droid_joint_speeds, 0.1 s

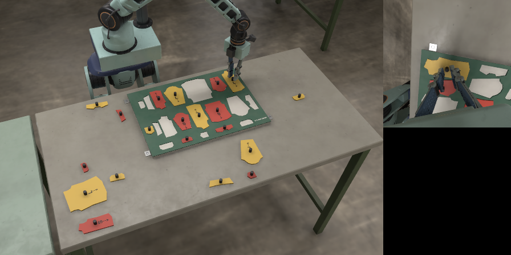R joints -42 43 29 102 -29 43 -32, 257 448 41, 0 0 -100, 89 45 0, 20. Torso joints 397. Base. Camera 1439 -222 1222, -61 24 -76, 35 93 2

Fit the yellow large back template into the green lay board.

[0.42, -0.37, -0.05, 0.49, 0.17, -0.20, 0.09, 0.86, 0.000, 0.000, 0.000, 0.00]
